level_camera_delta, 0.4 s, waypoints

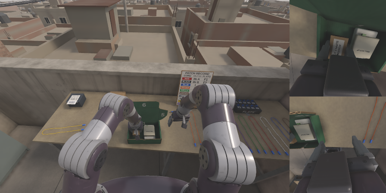R 212 685 449, -7 100 7, 99 6 10, 90. L -61 774 453, -1 97 23, 100 0 1, 49. Base. Camera 837, 0 69 72, 100 0 0

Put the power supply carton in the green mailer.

R500500500500500500500 L500534500501500500498 B500500500
